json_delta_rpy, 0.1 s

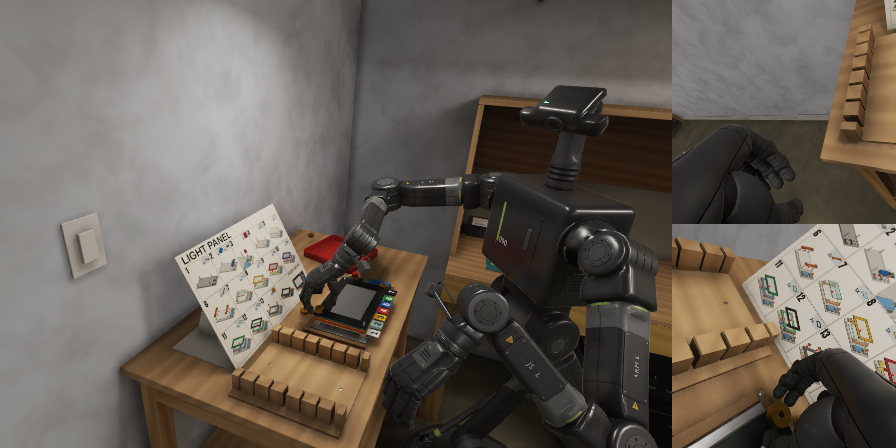R 541 -76 57, 0 -1 -100, 100 5 0, 31, tips 15 24 124, 24 70 125, 6 70 126, -10 40 66, -21 39 59. L 433 321 124, 0 0 -100, -97 -24 0, 18, tips 15 -30 125, 21 -63 125, 4 -64 126, -13 -64 121, -27 -65 109. Base. Camera 651 786 656, -15 -92 -37, -99 14 6

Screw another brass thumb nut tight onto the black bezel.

{"right": {"rotation": {"roll": 0.0, "pitch": 0.0, "yaw": 6.5}}}
